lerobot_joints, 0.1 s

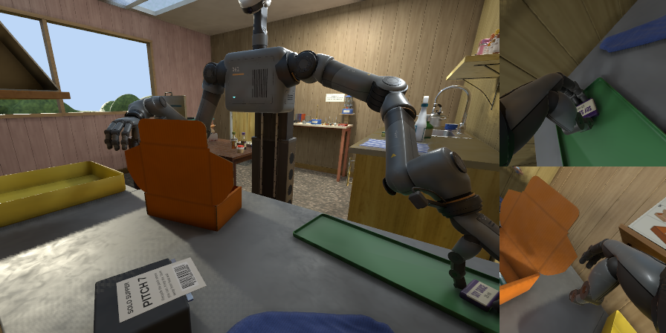R joints -1 21 -4 122 46 -54 -21, 569 -183 192, 41 29 -87, 71 50 50, 60, tips 17 9 123, 27 85 124, 6 86 125, -16 85 121. L joints 7 72 -36 70 36 -46 89, 474 697 22, 3 -1 -100, -37 -93 0, 38, tips 16 -21 124, 26 -72 125, 6 -79 124, -16 -82 121. Torso joints 721. Base. Camera 966 524 339, -82 -51 -27, -53 85 1
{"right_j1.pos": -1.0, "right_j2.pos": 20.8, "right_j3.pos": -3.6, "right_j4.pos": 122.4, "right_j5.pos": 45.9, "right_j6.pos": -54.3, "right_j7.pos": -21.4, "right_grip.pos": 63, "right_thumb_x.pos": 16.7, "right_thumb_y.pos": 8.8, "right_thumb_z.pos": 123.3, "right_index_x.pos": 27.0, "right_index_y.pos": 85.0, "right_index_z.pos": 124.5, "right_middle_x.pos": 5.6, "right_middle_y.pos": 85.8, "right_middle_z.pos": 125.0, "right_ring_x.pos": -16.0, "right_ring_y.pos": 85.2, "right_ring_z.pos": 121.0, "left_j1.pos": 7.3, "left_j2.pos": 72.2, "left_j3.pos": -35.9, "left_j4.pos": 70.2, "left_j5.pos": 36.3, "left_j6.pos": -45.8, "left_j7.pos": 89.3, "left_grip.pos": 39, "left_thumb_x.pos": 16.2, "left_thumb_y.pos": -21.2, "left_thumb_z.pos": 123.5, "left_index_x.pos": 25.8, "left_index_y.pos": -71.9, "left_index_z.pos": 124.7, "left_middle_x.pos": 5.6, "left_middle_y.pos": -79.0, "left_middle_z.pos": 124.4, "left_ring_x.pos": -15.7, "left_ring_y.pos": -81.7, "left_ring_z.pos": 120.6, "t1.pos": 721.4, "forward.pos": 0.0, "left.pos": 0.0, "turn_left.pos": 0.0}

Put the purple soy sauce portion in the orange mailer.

{"right_j1.pos": -1.0, "right_j2.pos": 20.8, "right_j3.pos": -3.6, "right_j4.pos": 122.4, "right_j5.pos": 45.8, "right_j6.pos": -54.3, "right_j7.pos": -21.4, "right_grip.pos": 63, "right_thumb_x.pos": 16.1, "right_thumb_y.pos": 8.5, "right_thumb_z.pos": 123.6, "right_index_x.pos": 27.1, "right_index_y.pos": 85.0, "right_index_z.pos": 124.4, "right_middle_x.pos": 5.6, "right_middle_y.pos": 86.1, "right_middle_z.pos": 125.2, "right_ring_x.pos": -16.1, "right_ring_y.pos": 85.5, "right_ring_z.pos": 121.0, "left_j1.pos": 7.0, "left_j2.pos": 72.8, "left_j3.pos": -35.6, "left_j4.pos": 70.9, "left_j5.pos": 36.7, "left_j6.pos": -46.2, "left_j7.pos": 89.1, "left_grip.pos": 24, "left_thumb_x.pos": 17.5, "left_thumb_y.pos": -30.0, "left_thumb_z.pos": 122.4, "left_index_x.pos": 24.8, "left_index_y.pos": -64.2, "left_index_z.pos": 123.4, "left_middle_x.pos": 5.6, "left_middle_y.pos": -79.6, "left_middle_z.pos": 124.4, "left_ring_x.pos": -15.9, "left_ring_y.pos": -81.4, "left_ring_z.pos": 120.6, "t1.pos": 721.4, "forward.pos": 0.1, "left.pos": 0.0, "turn_left.pos": 0.0}
